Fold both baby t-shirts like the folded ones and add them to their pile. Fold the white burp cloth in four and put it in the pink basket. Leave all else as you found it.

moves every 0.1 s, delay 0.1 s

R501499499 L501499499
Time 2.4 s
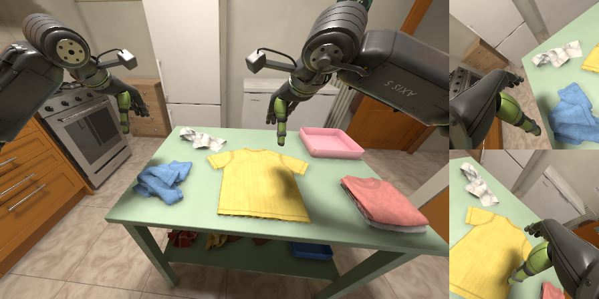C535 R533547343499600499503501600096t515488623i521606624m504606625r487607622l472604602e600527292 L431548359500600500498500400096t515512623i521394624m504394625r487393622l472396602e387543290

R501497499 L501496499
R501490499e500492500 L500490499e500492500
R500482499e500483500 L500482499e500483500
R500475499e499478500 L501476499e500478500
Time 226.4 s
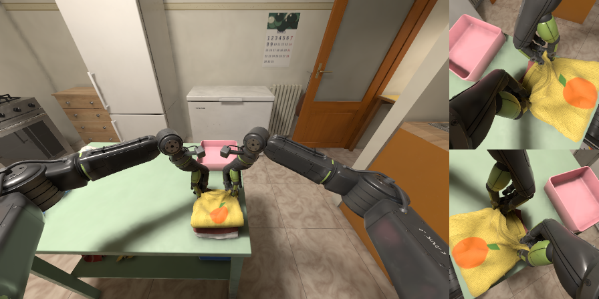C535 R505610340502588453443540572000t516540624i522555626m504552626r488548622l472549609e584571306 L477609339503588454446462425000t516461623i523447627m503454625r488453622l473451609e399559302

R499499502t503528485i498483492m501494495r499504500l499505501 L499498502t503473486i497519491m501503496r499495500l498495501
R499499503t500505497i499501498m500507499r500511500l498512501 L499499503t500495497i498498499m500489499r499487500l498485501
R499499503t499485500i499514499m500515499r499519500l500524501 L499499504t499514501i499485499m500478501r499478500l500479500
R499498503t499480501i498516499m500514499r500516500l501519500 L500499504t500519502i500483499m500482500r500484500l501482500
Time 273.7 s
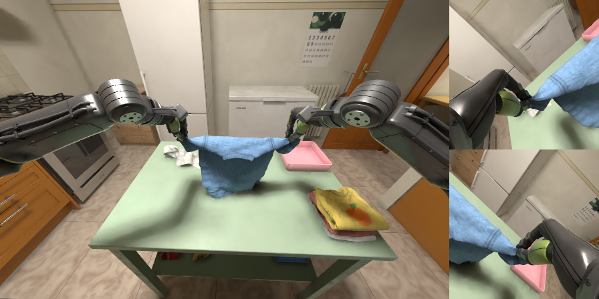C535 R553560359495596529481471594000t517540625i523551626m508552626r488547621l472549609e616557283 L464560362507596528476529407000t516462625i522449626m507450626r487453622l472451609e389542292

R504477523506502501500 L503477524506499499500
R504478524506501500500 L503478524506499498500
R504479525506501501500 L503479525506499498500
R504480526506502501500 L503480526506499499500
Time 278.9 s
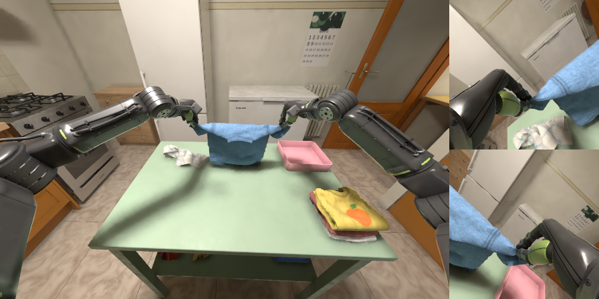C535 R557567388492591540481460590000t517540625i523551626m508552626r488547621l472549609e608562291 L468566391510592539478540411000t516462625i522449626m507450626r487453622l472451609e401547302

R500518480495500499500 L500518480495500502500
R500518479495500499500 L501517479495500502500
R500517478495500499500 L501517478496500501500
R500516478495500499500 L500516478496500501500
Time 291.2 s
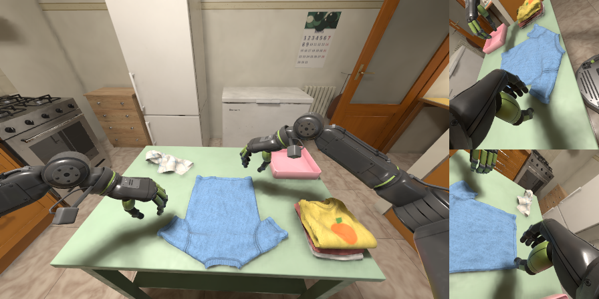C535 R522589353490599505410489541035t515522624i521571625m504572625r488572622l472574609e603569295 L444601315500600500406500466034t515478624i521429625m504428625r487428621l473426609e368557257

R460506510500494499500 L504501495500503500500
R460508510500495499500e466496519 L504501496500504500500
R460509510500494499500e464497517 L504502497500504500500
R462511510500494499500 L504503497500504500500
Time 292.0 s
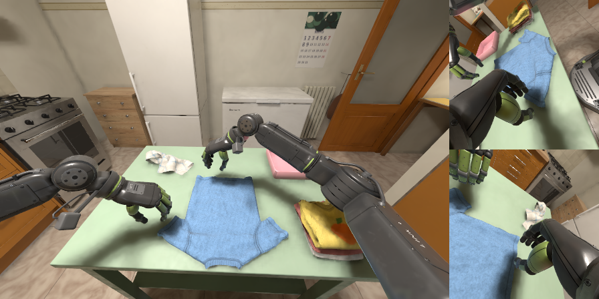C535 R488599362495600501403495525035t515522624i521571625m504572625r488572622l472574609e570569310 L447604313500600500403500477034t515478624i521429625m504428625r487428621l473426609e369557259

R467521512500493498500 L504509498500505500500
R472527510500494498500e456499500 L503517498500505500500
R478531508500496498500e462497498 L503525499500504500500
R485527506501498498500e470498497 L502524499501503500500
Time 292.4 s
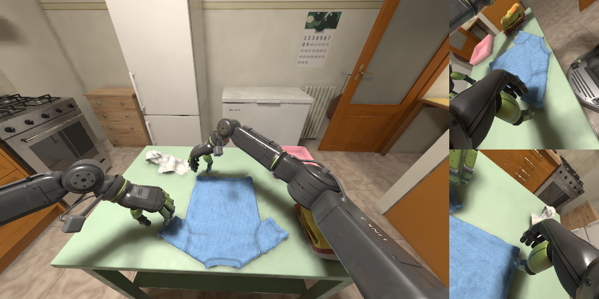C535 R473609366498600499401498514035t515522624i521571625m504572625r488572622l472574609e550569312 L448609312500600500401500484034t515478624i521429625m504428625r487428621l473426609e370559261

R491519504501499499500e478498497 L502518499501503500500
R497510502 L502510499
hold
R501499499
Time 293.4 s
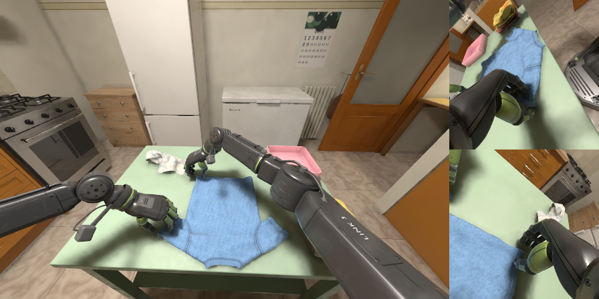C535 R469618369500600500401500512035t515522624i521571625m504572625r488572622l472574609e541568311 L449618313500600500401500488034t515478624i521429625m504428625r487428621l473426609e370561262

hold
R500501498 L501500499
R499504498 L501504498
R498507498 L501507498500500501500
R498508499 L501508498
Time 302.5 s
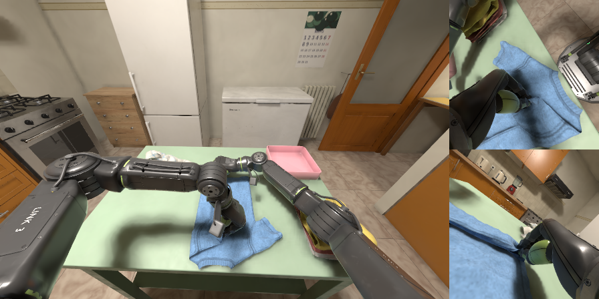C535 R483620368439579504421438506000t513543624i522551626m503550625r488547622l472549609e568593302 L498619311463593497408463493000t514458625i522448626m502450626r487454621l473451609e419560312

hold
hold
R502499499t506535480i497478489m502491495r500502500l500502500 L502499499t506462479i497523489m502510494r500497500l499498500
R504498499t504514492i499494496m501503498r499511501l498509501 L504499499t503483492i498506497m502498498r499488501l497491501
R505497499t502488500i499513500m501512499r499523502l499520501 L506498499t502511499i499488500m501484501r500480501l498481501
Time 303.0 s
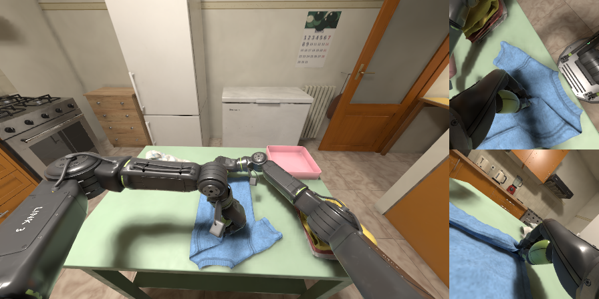C535 R483620368439579504421438506000t514543624i522551626m504550625r488548622l472550609e568593302 L499619311463593497408463493000t513457625i522448626m501450625r487452621l472450609e419560312

R505497499t501478501i499519500m500517501r500518500l500521500 L506498499t502521500i500482500m501482501r500480500l501482500
R505497499t502475502i499519499m501517500r501510499 L505498499t502524499i500480499m502484499r501488499l502485499
R504497498t500485501m500512501r501506498l501507499 L505498499t500516500i500488499m501490499r501492499
R504498498t500493500i500504500m500505500l501504499 L505498499t500505500i500496499m501496500l500495500
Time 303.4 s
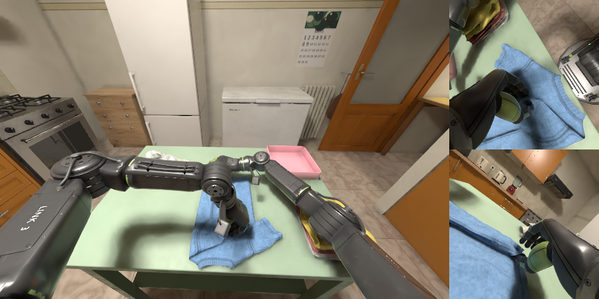C535 R486619368438579504422438506029t515526624i521570625m504569625r487567622l472571610e569593302 L501619311463593497408462493031t515476624i521429626m504431625r487431621l472430609e421560312

R505499499t500495500r500504500 L505498499i500501500
R506498499i500498500 L505498499
R505497499t500495501 L505497499t500499500
R505497499i500499500 L505497499
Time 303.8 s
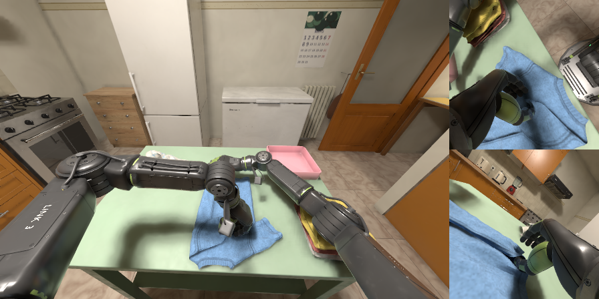C535 R488619368439579504421438506035t515522624i521572625m504572625r488572622l472574609e571593302 L503618311463593497408462493035t515479624i521429625m504429626r488428621l472427610e424559313

R504497499 L505497499
R504497499 L505497499
R504496499t500499500 L505497499
R505496499 L505497499
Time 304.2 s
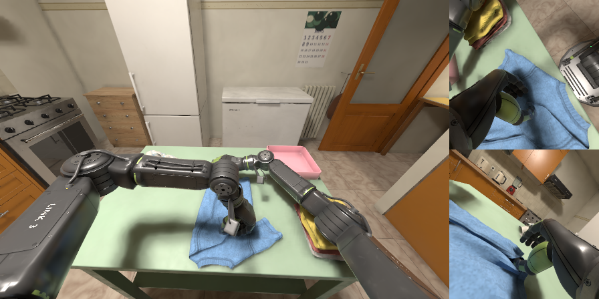C535 R489618368438579504422438506037t515520625i521571625m504572625r488572622l472574609e572593301 L505617311463593497408462493034t515478624i521429625m504429626r488428621l472426610e426559314

R504496499t500501500 L504497499
Rt500502500
R500498498
Rt500502500 L500499499
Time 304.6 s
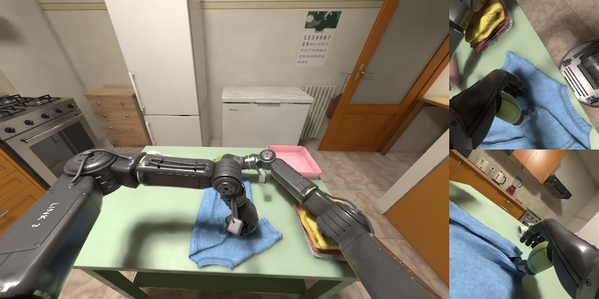C535 R491617368438579504422438506036t515521624i521571625m504572625r488572622l472574609e573592301 L507617311463593497408462493034t515478624i521429625m504429626r488428621l472426610e427559314

R500499499
hold
R503493499500500498500 L499494499500500499500
R509486499500500496500e510488503 L498488500500500497500
R517477499500499494500e516481504 L497480501500500495500
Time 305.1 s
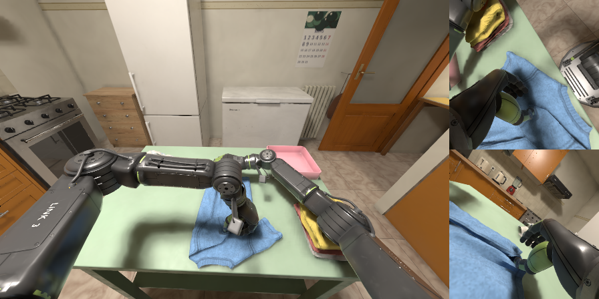C535 R491616368439579504421439506034t515522624i521571625m504572625r488572622l472574609e574592301 L507616310463593497407463493034t515478624i521429625m504429626r488428621l472426610e427558314

R523470498500499492500e521476503 L497473503501500494500
R529468497500500490500 L496472505501500493500
R533472496500500490500 L495476506501500492500
R536478494500500491500 L494483508500500493500
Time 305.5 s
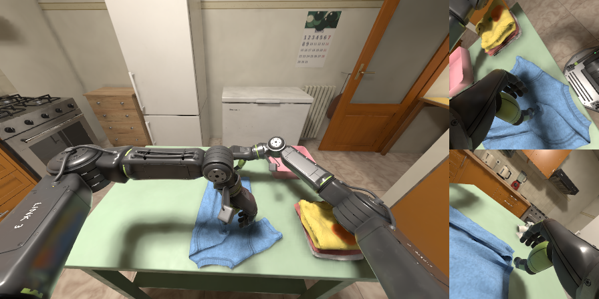C535 R501605367449586504414449506034t515522624i521571625m504572625r488572622l472574609e583582302 L506606312471596498404471493034t515478624i521429625m504429626r488428621l472426610e422555312

R538483492499500492500 L493487510500500495500
R539487490499500493500e524486491 L492490510500500496500e488497495
R540489488500500494500e525486490 L492492510500500497500
R539489486500500494500 L492493511500500497500
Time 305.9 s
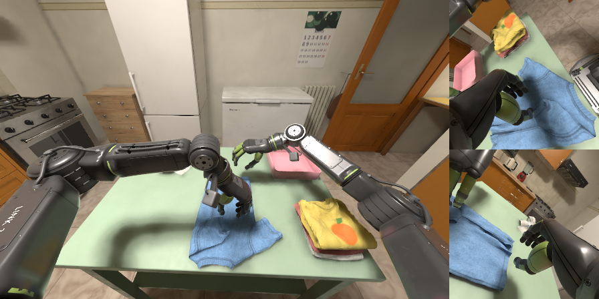C535 R518598365460591503409460506034t515522624i521571625m504572625r488572622l472574609e594575299 L503600316480598498402480493034t515478624i521429625m504429626r488428621l472426610e415555310

R538490485499499494500 L492493512500500497500
R538491483499500494500 L490494514501500497500
R537492481499500494500 L490495514501500497500
R536493479499500494500 L491494516500500496500
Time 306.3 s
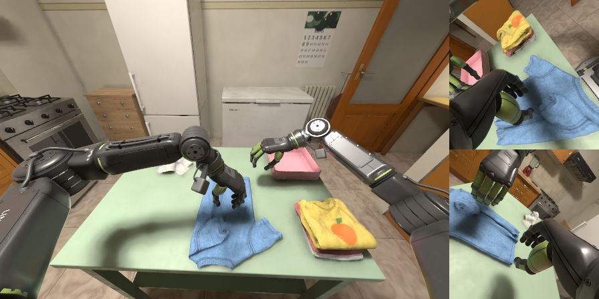C535 R535595359468595503406468506034t515522624i521571625m504572625r488572622l472574609e605571292 L500598322484599499402484493034t515478624i521429625m504429626r488428621l472426610e411555308

R534493476500500493500e523489479 L491495518500500496500
R528494471499500492500 L492496523500500496500
R521495465499500491500 L493497528501500495500
R511500461499500491500 L500501531501500495500
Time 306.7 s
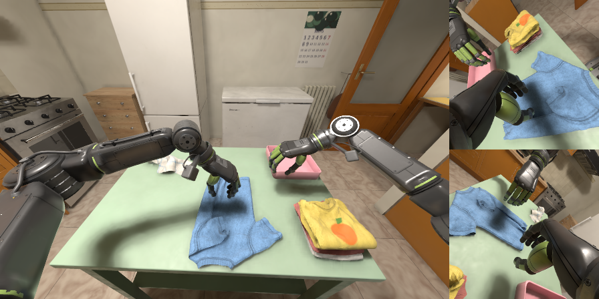C535 R550592349478597502403477507034t515522624i521571625m504572625r488572622l472574609e615567283 L496596331490599499401490493034t515478624i521429625m504429626r488428621l472426610e408557307

R502505458499501491500 L509505534501500496500
R494510458499501492500 L518508534500500497500
R491512460499501493500 L522510533500500498500e531505512
R488513461499501494500 L525511531501500498500e533504511
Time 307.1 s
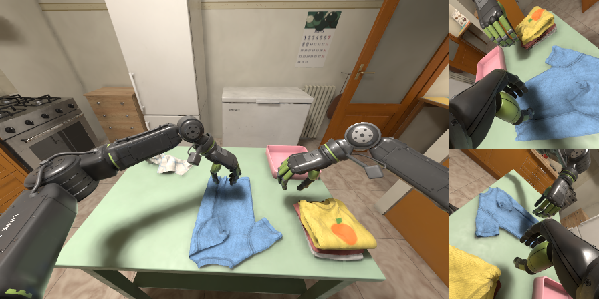C535 R553595332491600501401490508034t515522624i521571625m504572625r488572622l472574609e623565272 L500598345496600499400496493034t515478624i521429625m504429626r488428621l472426610e414561310

R485513462499501495500 L526512530501500498500e536505510
R485512467499501496500 L522511525501500498500
R487509476500501497500 L516508518501500498500
R491504486 L509503510
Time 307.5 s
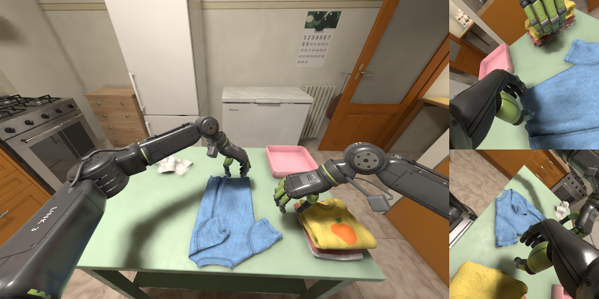C535 R548601316499600500400499510034t515522624i521571625m504572625r488572622l472574609e626565265 L511603358499600499400499493034t515478624i521429625m504429626r488428621l472426610e428562314

R495501494e501496499
Re500498500 L500499500
hold
hold
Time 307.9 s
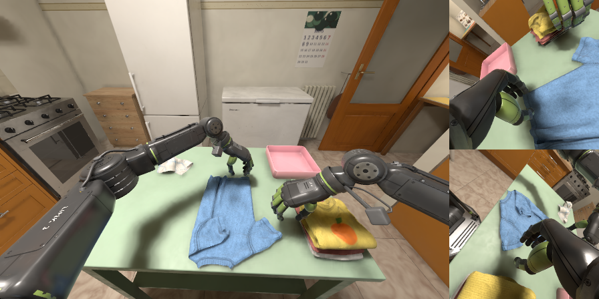C535 R546602313500600501401500510034t515522624i521571625m504572625r488572622l472574609e626564264 L513605361500600500400500493034t515478624i521429625m504429626r488428621l472426610e432563315

hold
hold
hold
L497498499
hold
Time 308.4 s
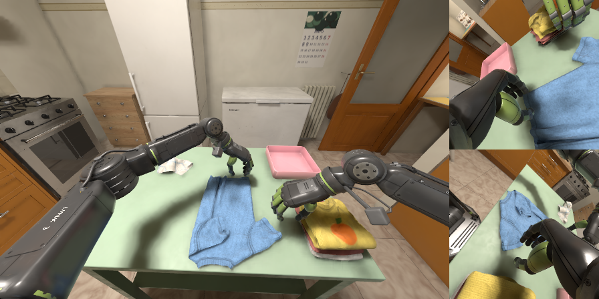C535 R546602313500600501401500510034t515522624i521571625m504572625r488572622l472574609e626565264 L513605361500600500400500493034t515478624i521429625m504429626r488428621l472426610e432563315

hold
hold
R497500499 L504500500
R495502498 L510502503
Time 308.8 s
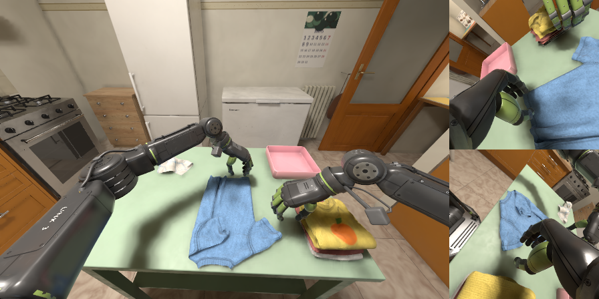C535 R546602313500600501401500510034t515522624i521571625m504572625r488572622l472574609e626565264 L513605361500600500400500493034t515478624i521429625m504429626r488428621l472426610e432563315

R493506497499501500500 L516505505
R491509496 L520507507
R491513496500502500500 L520511507
R493517496 L518514506501500499500
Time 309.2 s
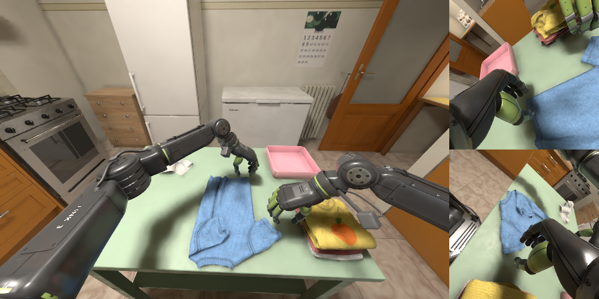C535 R543606312500600500401500512034t515522624i521571625m504572625r488572622l472574609e626566265 L520608364500600499400500493034t515478624i521429625m504429626r488428621l472426610e440564315

R495521497500501500500 L514517505
R496522498 L510518504
R497519499 L505516502
R498513499 L502512500
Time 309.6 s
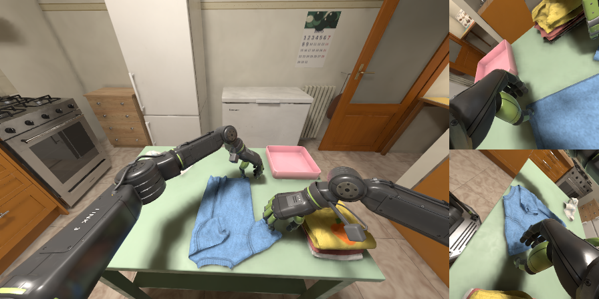C535 R541615311500600499401500513034t515522624i521571625m504572625r488572622l472574609e625569265 L526616366500600500400500493034t515478624i521429625m504429626r488428621l472426610e449568315

R499506499
R499501499 L499501499
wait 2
R499500499 L499499499
R499503498 L499502500
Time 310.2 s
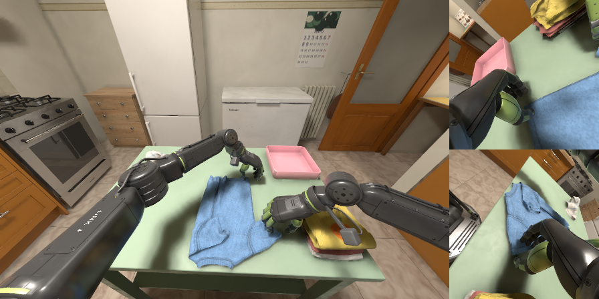C535 R541618311500600500401500513034t515522624i521571625m504572625r488572622l472574609e625570265 L527618367500600500400500493034t515478624i521429625m504429626r488428621l472426610e450569315

R499506498500501500500 L498506501
R499508498 L498508501
R499508498501501499500 L498507501500500501500
R499506499 L498502500
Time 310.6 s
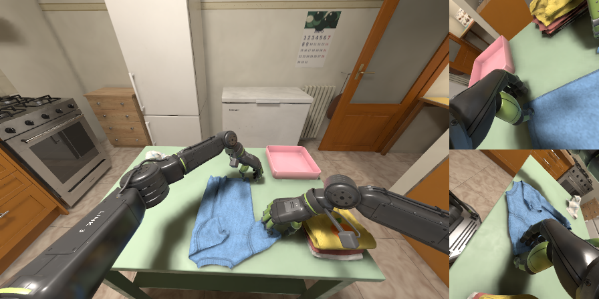C535 R541621310500600499401500514034t515522624i521571625m504572625r488572622l472574609e625571264 L526621367500600500400500493034t515478624i521429625m504429626r488428621l472426610e451571314

R499503499
R499502499
R498501499 L499500499
R499502499 L499501499
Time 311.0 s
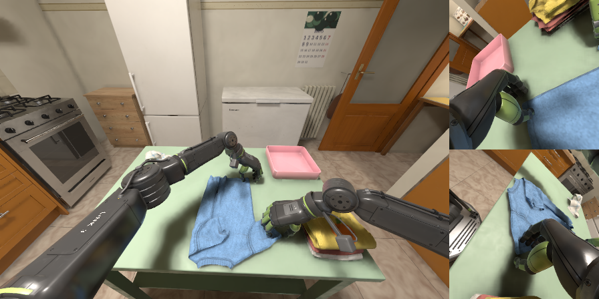C535 R541623310501600500401501515034t515522624i521571625m504572625r488572622l472574609e625572264 L526621368499600500400499493034t515478624i521429625m504429626r488428621l472426610e451571314

Ri500501500 L499502499
L499502499
L499502499
R500502499i500502500 L499502499
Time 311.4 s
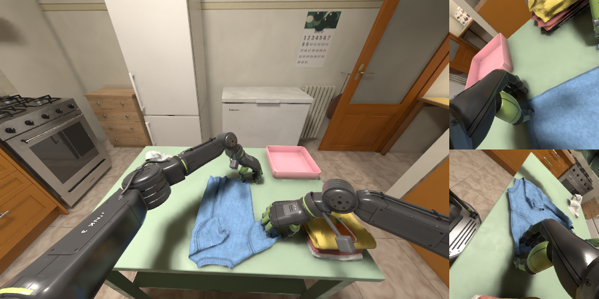C535 R541623310500600500401500515034t515522625i521570625m504571625r488572622l472574609e625572264 L526623368499600500400499493034t515478624i521429625m504429626r488428621l472426610e452571314

hold
hold
Rt500505500i500497501m500496501r500495500l500494500 Lt500495500i500505500m500506500r500504500l500505500
hold
Rt500505500i500496500m500495500r500495500 Li500505500m500506500r500504500l500505500
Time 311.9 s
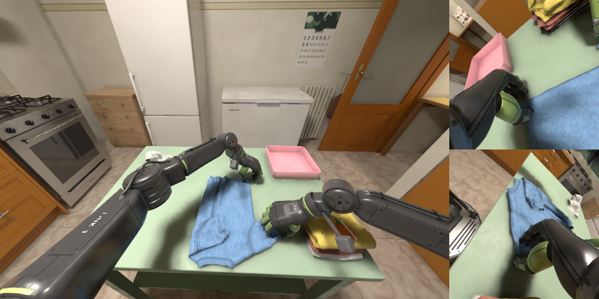C535 R541623311500600501401500515030t515524625i521570625m504570625r488570622l472571609e625572264 L526623368499600500400499493031t515477624i521431626m504432626r488430621l472429610e452572314

R500502499t500505500i500494500m500494500r500495500l500495500 Lt500495500i500505500m500506500r500504500l501506500
Rt500505500i500494500m500494500r500495500l500495500 Lt500495500i500505500m500506500r500504500l501506500
Rm500495500r500495500 Lt500495500i500506500m500506500r500504500l500506500
Rt499504500i500494500m500494500r500494500l500495500 Lt500495500i500506500m500506500r500504500l500506500
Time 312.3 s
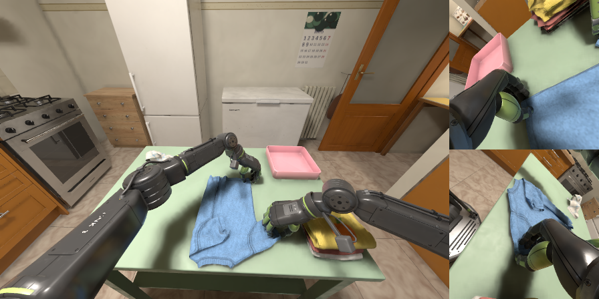C535 R541623311500600501401500515019t516530625i521565626m504563626r488563622l472565609e625572264 L526623368499600500400499493020t515473625i521437626m504439626r488435621l473436610e452571314

Rt499505500i500494500m500494500r500495500l500495500 Lt500494500i500506500m500506500r500504500l500506500
Ri500493500m500495500r500494500 Lt500494500i500506500m500506500r500504500l500506500
R501501499t500505500i500493500m500494500r500494500l500495500 Lt500493500i500506500m500506500r500504500l500506500
Rt500505500i500493500m500494500r500494500l500495500 Lt500493499i500506499m500506499r500504500l500506500
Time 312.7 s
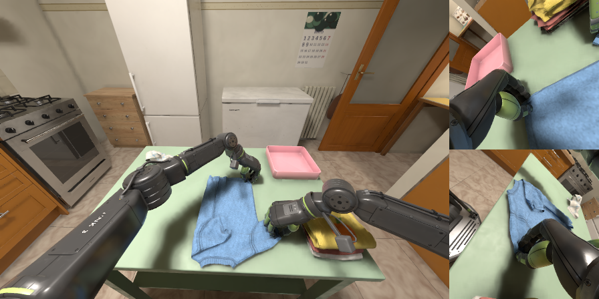C535 R541623311500600500401500515008t515535625i521558626m504557626r488557622l472560609e625572264 L526623368499600500400499493008t515469625i521444626m504446626r488440621l472443610e452571314

R500502500t500505500i500493500m500494500r500494500 Lt500493499i500507499m500507499r500504500l500506499
Rt500506500i500492499m500494500r500494500l501495500 Lt501493499i500506499r500504500l500505499
Rt500507500i500493498m500494500r500495500l500495500 Lt501498500i500505499r500504500
R501501499t500508499l500495500 Lt502482494i499509496m501505497r500509500
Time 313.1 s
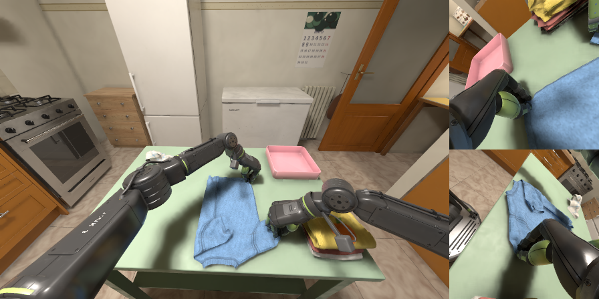C535 R541623311500600500401500515000t514538626i521552626m504550626r487549622l472554609e625572265 L526622368499600500400499493000t514466625i521450626m504452626r488444621l472450609e452571314

Rt502512496i500492497m501496498l500496500 L499502499t504467485i498517492m501510494
Rt504529487i498483493m501492495 Lt506456476i497522488m501513492
Rt506542476i497476488m502488492
Rt506544474i496476487m501487492 Lt506459477m502511494
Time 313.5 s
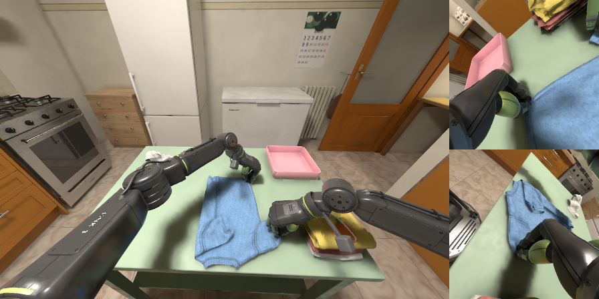C535 R541623311500600501401500514000t515542625i523548625m504549626r487547622l472549609e625572264 L526623368499600500400499493000t515462624i521450625m504453625r488452621l472451609e452571314

R500501499t506537477
Rt507533479m503488494
R499502499 L499502499m501512493
hold
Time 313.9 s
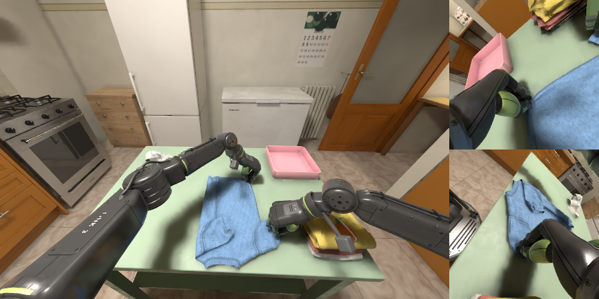C535 R541623311500600501401500515000t515550622i522547625m504549625r487547622l472549609e625572264 L526623368499600500400499493000t516462624i522450626m504453626r488453621l472451609e452571314

R499501499
Li497524488
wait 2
R499502499
hold
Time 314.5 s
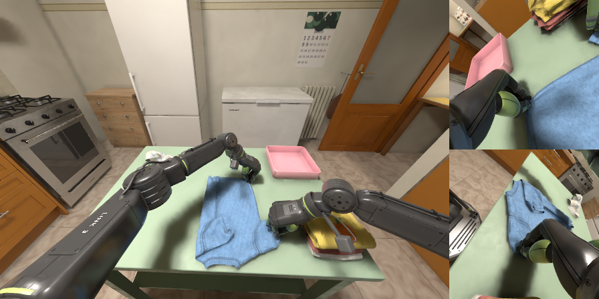C535 R541623311501600501401500515000t514550622i522547625m504549625r487547622l472549609e625572265 L526623368500600500400500493000t515460624i521449626m503454625r488453621l472451609e452572314

hold
hold
hold
L498502499
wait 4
R499497499 L498501499500500498500
R497491499499500498500 L497499499500500496500
R494483500499500497500 L496497499500500494500
R490478500499500496500 L495494499500501493500i497525487
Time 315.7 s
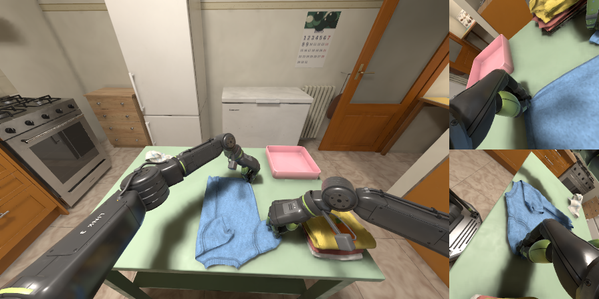C535 R540621310502600500401502515000t514550622i522547625m504549625r487547622l472549609e625572265 L526623368503600500400503493000t515460624i521449626m503454625r488453621l472451609e450572314

R487477499500500496500 L494492499500501492500
R485479499500499496500 L494493498501501493500
R490487500 L495496499501500496500
R496495500500500499500 L498498499500500498500
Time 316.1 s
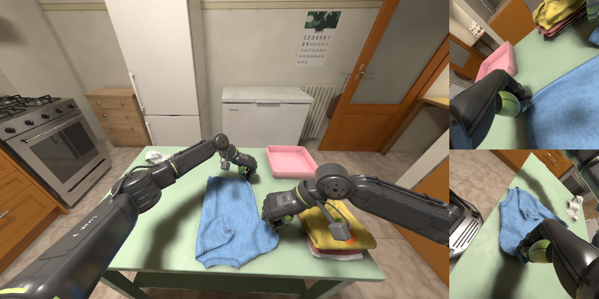C535 R536612310508600499401508514000t514550622i522547625m504549625r487547622l472549609e622570272 L524620368513599501401513494000t515460624i522449626m503454625r488453621l472451609e444575314

hold
hold
hold
hold
hold
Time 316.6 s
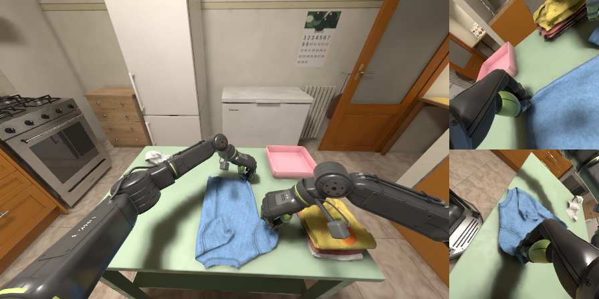C535 R536612311508600499401508514000t514550622i522547625m504549625r487547622l472549609e621570273 L524620368514599501401514494000t515460624i522449626m503454625r488453621l472451609e444576313

R490492499500500498500 L496494499500500498500
R482485499500500497500 L494491499500500495500
R477483499500500496500 L492492499500500494500
R476486500499500496500 L491494499500501494500
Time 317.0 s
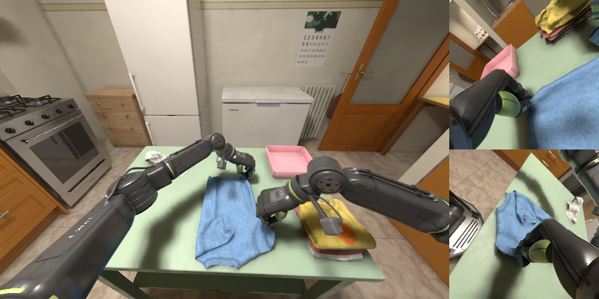C535 R531608311511599499402511514000t514550622i522547625m504549625r487547622l472549609e618570278 L523618368518598501402518494000t515460624i522449626m503454625r488453621l472451609e441576313

R476488500499500497500 L491494499501501494500
R476490500500500497500 L491496499501500494500
R476492500500500497500 L492497499500500494500
R475494500500500497500 L491497499500501494500
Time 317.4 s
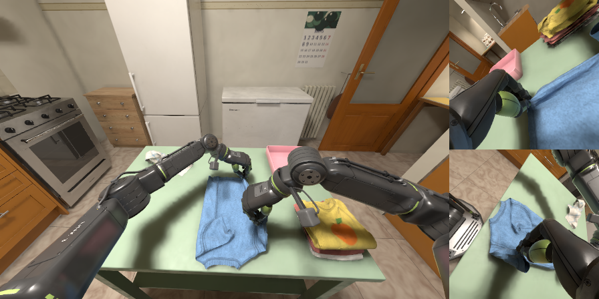C535 R521604311516599498402516514000t514550622i522547625m504549625r487547622l472549609e609568289 L520616368527596501404527495000t515460624i522449626m503454625r488453621l472451609e436579312

R474496500500500497500e475492522 L490497499500501494500
R474498499499500496500e474494521 L490498499500500494500
R474499500499500497500e473495519 L490498500500500493500
R474500500500500497500e473499517 L491499499500501493500
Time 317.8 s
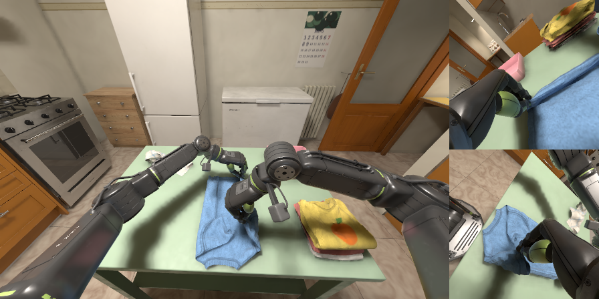C535 R511602311521598497403522514000t514550622i522547625m504549625r487547622l472549609e599566298 L517615368535594501407535496000t515460624i522449626m503454625r488453621l472451609e432582310

R475503500500500497500e471498516 L491500499500501494500
R475505499500500497500e472499514 L492500499501500494500
R476507500500500497500 L491501499501500493500
R477509500500500496500 L491501499500501493500
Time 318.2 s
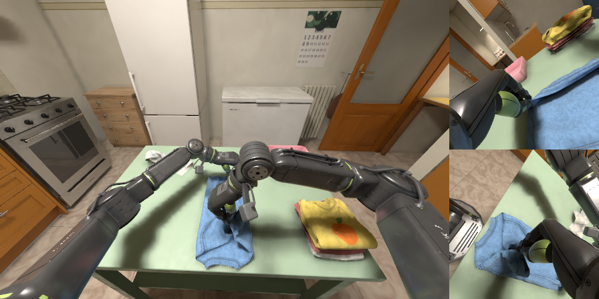C535 R500604311526596497405526514000t514550622i522547625m504549625r487547622l472549609e587564305 L513615368544590502410544497000t515460624i522449626m503454625r488453621l472451609e429586308

R479513500499500496500 L492503499500501493500
R481516500499500496500 L494503499500500492500
R485519499500500496500 L495505499500501492500
R489520499500500496500 L496505499500501492500
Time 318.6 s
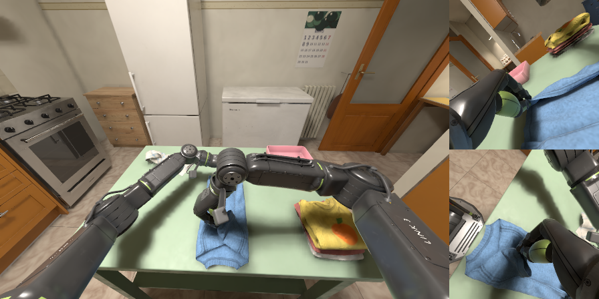C535 R492610312533594495406533513000t514550622i522547625m504549625r487547622l472549609e576566309 L510617368554584501416554497000t515460624i522449626m504455625r488453621l472451609e428591306

R494517499500500497500 L499504499500500493500
R497512500500500498500 L500503499500500495500
R499506499 L500501499
hold
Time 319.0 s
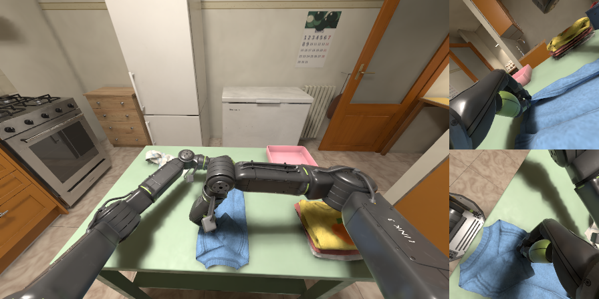C535 R490617312537593495408537513000t514550622i522547625m504549625r487547622l472549609e570569310 L510619368561579501421561498000t515460624i522449626m504455625r488453621l472451609e429594304

R501499499500500500500
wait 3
R501499499 L501499499
hold
hold
R501499500
hold
